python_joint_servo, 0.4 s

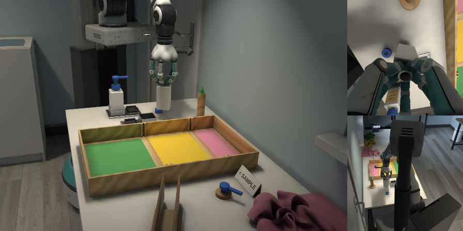R joints 12 35 101 1 44 80, 594 -112 163, 0 1 -100, -4 -100 -1, 19, tips 0 -17 147, 17 -6 146, 10 15 147, -10 14 147, -17 -5 146. Torso joints 686. Base. Camera 1546 -939 543, -68 63 -39, 67 74 3
arm.servo_j([0.211, 0.613, 1.760, 0.010, 0.767, 1.395])
arm.gripper.move(0.019)
arm.move_thumb(0.000, -0.017, 0.147)
arm.move_index(0.017, -0.006, 0.146)
arm.move_middle(0.010, 0.015, 0.147)
arm.move_ring(-0.010, 0.014, 0.147)
arm.move_little(-0.017, -0.005, 0.146)
torso.move(0.686)
base.move(0.000, 0.000, 0.000)

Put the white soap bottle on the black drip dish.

arm.servo_j([0.348, 0.671, 1.647, 0.003, 0.826, 0.818])
arm.gripper.move(0.004)
arm.move_thumb(0.000, 0.002, 0.135)
arm.move_index(-0.007, 0.004, 0.129)
arm.move_middle(-0.005, -0.009, 0.129)
arm.move_ring(0.006, -0.009, 0.128)
arm.move_little(0.008, 0.002, 0.129)
